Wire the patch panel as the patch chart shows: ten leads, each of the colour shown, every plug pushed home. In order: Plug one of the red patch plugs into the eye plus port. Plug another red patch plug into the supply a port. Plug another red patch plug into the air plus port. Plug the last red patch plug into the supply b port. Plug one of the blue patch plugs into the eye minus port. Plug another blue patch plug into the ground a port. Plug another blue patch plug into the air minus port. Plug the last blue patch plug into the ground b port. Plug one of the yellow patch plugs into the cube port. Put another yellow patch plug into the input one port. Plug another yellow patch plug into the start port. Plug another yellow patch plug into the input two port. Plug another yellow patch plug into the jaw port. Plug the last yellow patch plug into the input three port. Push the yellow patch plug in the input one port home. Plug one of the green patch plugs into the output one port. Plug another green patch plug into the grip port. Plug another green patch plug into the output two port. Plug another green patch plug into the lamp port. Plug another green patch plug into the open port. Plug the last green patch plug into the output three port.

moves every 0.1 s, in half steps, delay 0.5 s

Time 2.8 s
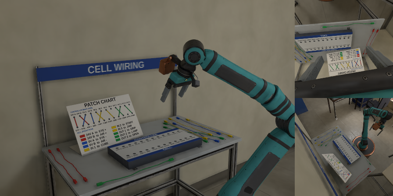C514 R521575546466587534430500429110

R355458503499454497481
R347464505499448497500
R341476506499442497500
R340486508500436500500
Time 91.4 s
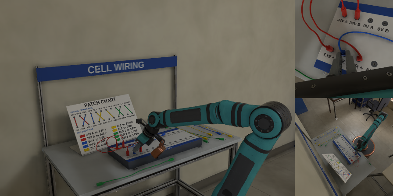C514 R475659595447581525542500591021

hold
hold
R510478495
R521454489498500499500
R537426490495494492500
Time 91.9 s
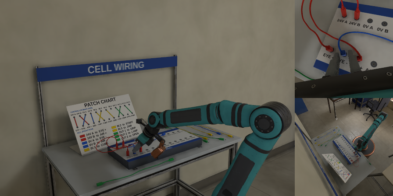C514 R475659595447581525542500591023

R545410495492488483500
R547410508491474469500
R544418520489460456500
R539438536492450448500
R536454545493446446500
R534468551496446446500
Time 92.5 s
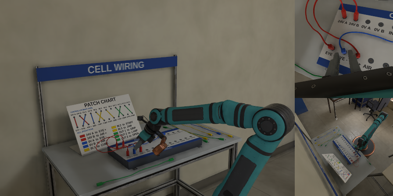C514 R480649594449583522540500592023

R536478553500444446500
R538486556505444447500
R540490557507444446500
R541494560511444448500
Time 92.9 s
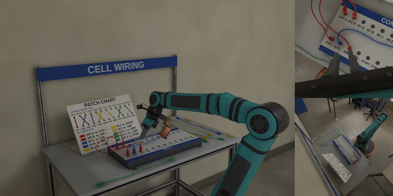C514 R486638598466594509519497598023

R539496562515444448500
R539500566520442449500
R540500569523442451500
R539504573527444453500
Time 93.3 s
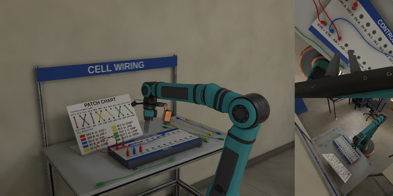C514 R492635607494600503486496599023

R539506573527446456500
R537510570526454462500
R531512561523462470500
R520508543516476482500
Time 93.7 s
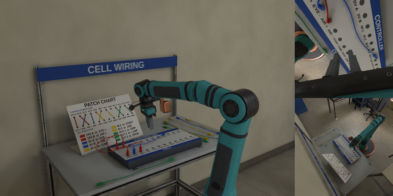C514 R499634619523596517449497586023

hold
R505500508
R502500501503498499500
hold
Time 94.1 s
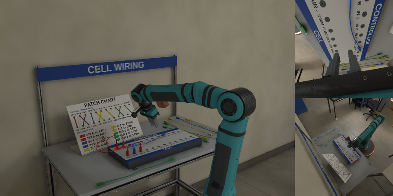C514 R505636631536585538427500569023

hold
R508512521506500494500
R518528547513500490500
R527546575523498481500
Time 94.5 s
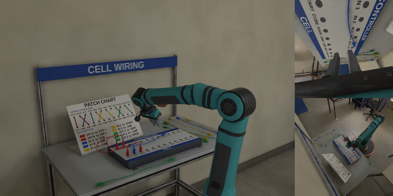C514 R507637634537582543424500565023

R533556591529494476500
R535562599534492472500
R535564599535488474500
R530566582529488480500
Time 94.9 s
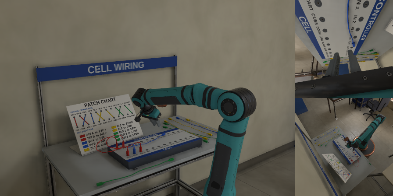C514 R508639637539580546423500564023

R523564559521490485500
R516556536
R509546520
R505528508
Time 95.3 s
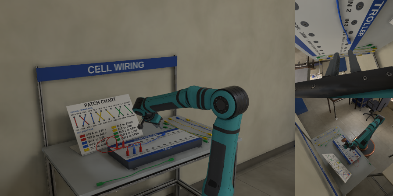C514 R512647651547567558422500562023

R503512502
hold
hold
hold
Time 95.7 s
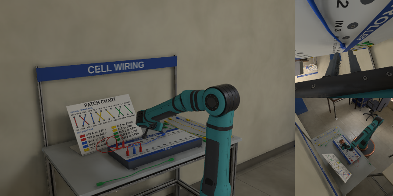C514 R516658661549556567419500558023

R501498498500500500477
hold
hold
hold
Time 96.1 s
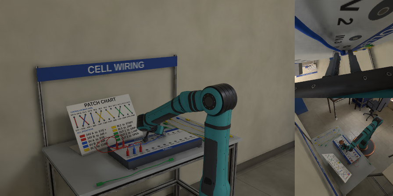C514 R516661662548555568419500558023

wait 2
R499480494498504503500
R496458491494512506500
R489430484487522513500
R481410477479530520500
R467396466470536533500
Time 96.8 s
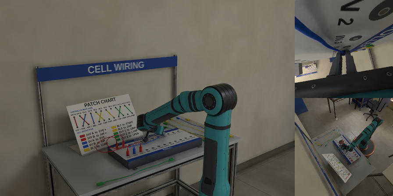C514 R516661662548555568419500558011

R456390457464538544500
R446390450461536551500
R440392449461534556500
R432396446462530561500
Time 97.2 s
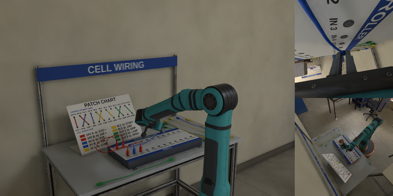C514 R515652659551562559425499566011

R426402445465526565500
R417412440465522568500
R405424432467520569500
R391444426467518569500
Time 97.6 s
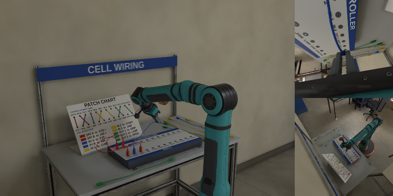C514 R505632651538587530443496582011

R379464418466516571500
R370486413467514569500
R372508414468514567500
R400550434473514556500
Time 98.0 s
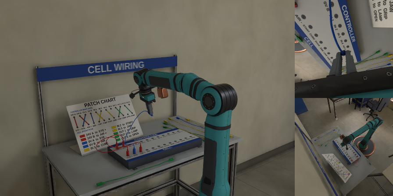C514 R491618641504600509457494590011

R437592461477516545500
R477624488486516531500
R502636504492516521500
R514628508496516514500
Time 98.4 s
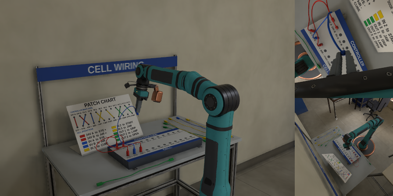C514 R470617627467594492466497594011

R514614508498516508500
R510588506499512506500
R507566504500510504500
R504538500
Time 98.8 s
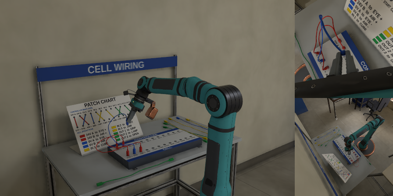C514 R465636625450585487475500597011

hold
hold
hold
hold
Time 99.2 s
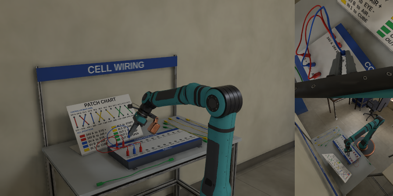C514 R466650626446583489481500598011

R502508501
R502516501
R502520501
R500516500
R501512498
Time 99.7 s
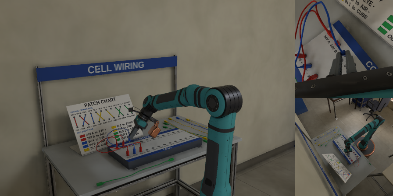C514 R466653626445583490483500598011

R501512498
hold
R502506501501500498500
hold
